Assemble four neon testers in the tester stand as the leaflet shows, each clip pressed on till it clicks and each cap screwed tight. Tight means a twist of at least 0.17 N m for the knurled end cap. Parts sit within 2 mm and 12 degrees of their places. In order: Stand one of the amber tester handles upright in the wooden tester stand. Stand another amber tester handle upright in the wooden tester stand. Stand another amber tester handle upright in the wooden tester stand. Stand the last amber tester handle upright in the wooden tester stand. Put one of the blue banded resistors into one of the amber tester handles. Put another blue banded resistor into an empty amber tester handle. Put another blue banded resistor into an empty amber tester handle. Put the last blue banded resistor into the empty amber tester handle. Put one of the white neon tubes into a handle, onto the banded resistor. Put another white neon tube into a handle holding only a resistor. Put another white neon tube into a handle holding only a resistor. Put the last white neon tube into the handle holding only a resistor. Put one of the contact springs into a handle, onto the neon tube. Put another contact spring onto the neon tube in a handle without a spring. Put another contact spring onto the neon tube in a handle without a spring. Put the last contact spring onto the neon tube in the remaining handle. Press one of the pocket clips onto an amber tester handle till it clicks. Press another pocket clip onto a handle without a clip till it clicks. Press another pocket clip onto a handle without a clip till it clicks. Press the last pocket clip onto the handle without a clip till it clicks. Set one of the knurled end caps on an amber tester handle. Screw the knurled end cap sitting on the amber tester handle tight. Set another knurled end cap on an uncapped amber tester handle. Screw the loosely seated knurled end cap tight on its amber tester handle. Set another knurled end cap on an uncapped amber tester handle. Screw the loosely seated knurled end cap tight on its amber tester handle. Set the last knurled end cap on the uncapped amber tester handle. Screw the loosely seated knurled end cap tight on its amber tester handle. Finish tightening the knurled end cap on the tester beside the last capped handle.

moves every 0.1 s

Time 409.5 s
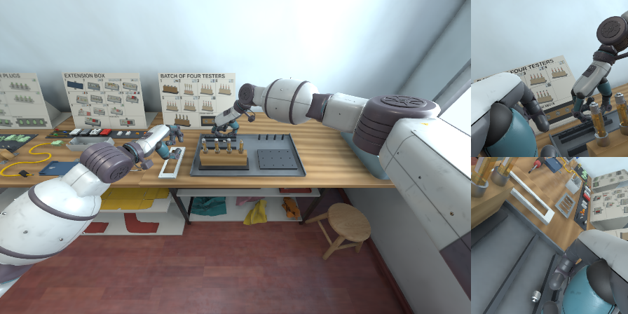C545 R486626411499598518400499499009t524537633i526579635m508555593e588551324 L447603365540580545493551414010t524464633i526420635m509446593e356612233 E500545

R500504500501500500500
Re500496501
hold
hold
R499504498
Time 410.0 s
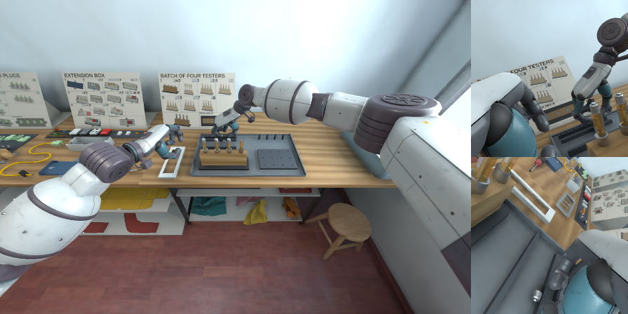C545 R486626411499598519400499499009t524537633i526579635m508555593e588550324 L447603365540580545493551414010t524464633i526420635m509446593e356612233 E500545

R497509496
R496512495
R496510497
R498508499
R499507499
